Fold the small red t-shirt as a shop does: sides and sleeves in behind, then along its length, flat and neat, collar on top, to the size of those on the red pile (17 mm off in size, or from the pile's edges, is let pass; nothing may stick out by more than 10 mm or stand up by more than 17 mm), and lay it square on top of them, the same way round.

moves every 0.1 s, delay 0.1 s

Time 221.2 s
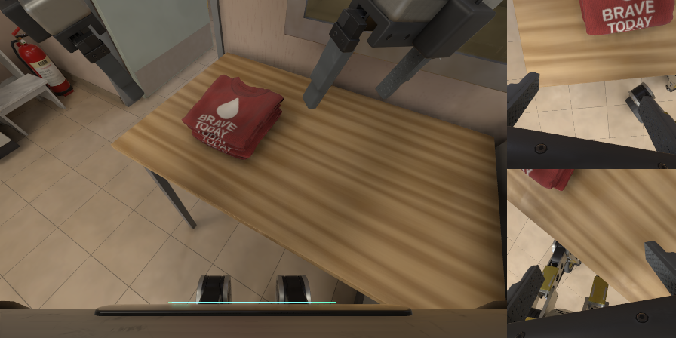C556 R529541307479597512592516535110e608498277 L446546328512597521565508424108e382514278 E500556

hold
hold
hold
hold
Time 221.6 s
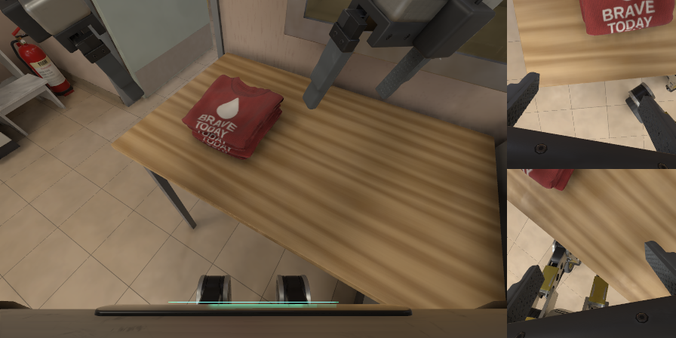C556 R529541307479597512592516536110e608498277 L446546328512597521565508424108e382514278 E500556

hold
hold
hold
hold
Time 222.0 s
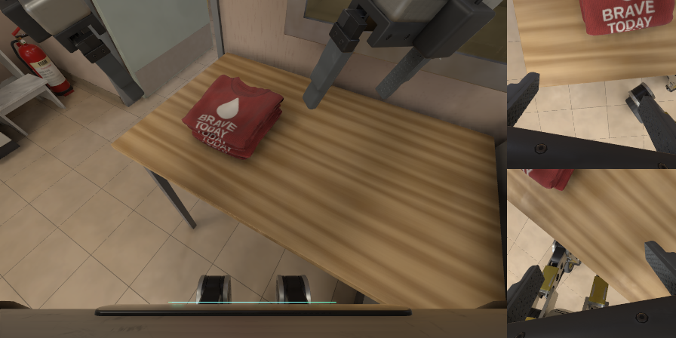C556 R529541307479597512592516536110e608498277 L446546328512597521565508424108e382514278 E500556

done
